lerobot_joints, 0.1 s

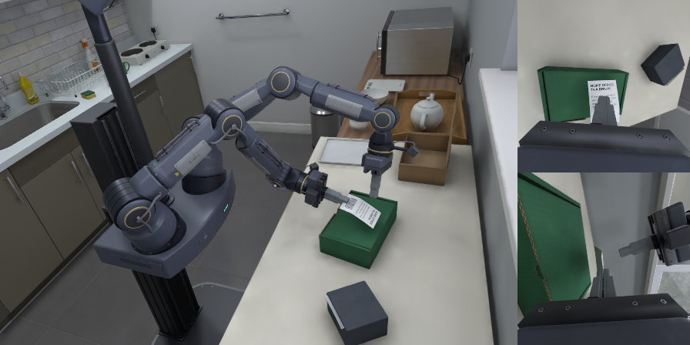R joints -54 82 -9 83 71 -69 -121, 558 139 153, 96 -17 -21, 20 -4 98, 0. L joints 2 62 10 45 -11 78 -6, 643 145 189, -7 -30 -95, -20 -93 31, 0. Torso joints 579. Base. Camera 748 -770 899, -38 74 -55, 92 37 -14
{"right_j1.pos": -54.4, "right_j2.pos": 82.1, "right_j3.pos": -8.8, "right_j4.pos": 82.8, "right_j5.pos": 70.8, "right_j6.pos": -68.8, "right_j7.pos": -121.0, "right_grip.pos": 0, "left_j1.pos": 2.1, "left_j2.pos": 61.7, "left_j3.pos": 10.0, "left_j4.pos": 45.1, "left_j5.pos": -11.3, "left_j6.pos": 77.7, "left_j7.pos": -5.7, "left_grip.pos": 0, "t1.pos": 578.8, "forward.pos": 0.0, "left.pos": 0.0, "turn_left.pos": 0.0}

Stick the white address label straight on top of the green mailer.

{"right_j1.pos": -55.3, "right_j2.pos": 86.2, "right_j3.pos": -7.1, "right_j4.pos": 74.5, "right_j5.pos": 75.3, "right_j6.pos": -70.5, "right_j7.pos": -126.4, "right_grip.pos": 0, "left_j1.pos": 2.0, "left_j2.pos": 61.7, "left_j3.pos": 10.0, "left_j4.pos": 45.3, "left_j5.pos": -11.3, "left_j6.pos": 77.6, "left_j7.pos": -5.7, "left_grip.pos": 0, "t1.pos": 578.9, "forward.pos": 0.0, "left.pos": 0.0, "turn_left.pos": 0.0}
